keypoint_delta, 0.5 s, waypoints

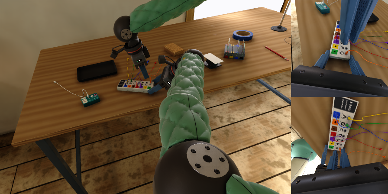R -33 428 641, 25 97 6, -23 0 97, 13. L -5 484 627, -73 66 19, 25 0 97, 60. Camera 500, -5 65 75, 100 8 0

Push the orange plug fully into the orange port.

R517532504500501501500501501 L498503500499502487506502513
